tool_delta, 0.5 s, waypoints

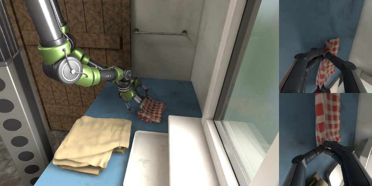R 12 552 798, 65 74 -17, 72 -67 -19, 0, tips 0 -11 143, 12 3 145, -12 3 145. L 51 552 944, 65 74 -17, 72 -67 -19, 0, tips 0 6 145, 12 -9 146, -12 -9 146. Base. Camera 597, 1 48 88, 100 -2 0

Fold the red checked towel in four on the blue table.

R500467493497500500500t500512494i500492496m500490496 L501467493496500500500t500485492i500512495m500513495 B500500500
